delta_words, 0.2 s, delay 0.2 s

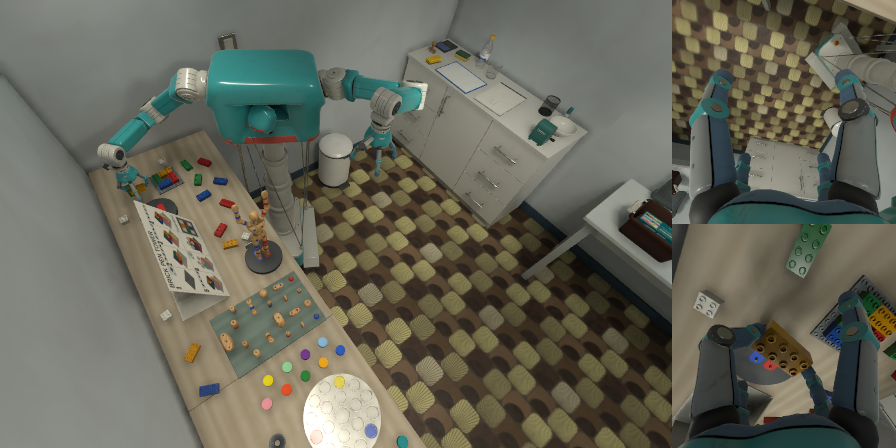R -807 1214 934, 2 100 1, 87 -2 49, 57, tips 0 -34 122, 76 0 122, 0 36 122, -79 0 121. L 180 804 790, 0 100 0, -99 0 -11, 126, tips 0 73 123, 73 0 123, 0 -73 123, -73 0 123. Base. Camera 1321, 6 84 54, 100 -7 0

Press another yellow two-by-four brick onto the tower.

R right 18 down 14 away 110 ccw 8 close 15t500527488i500500500m500461481r500500500 L right 0 B500500500
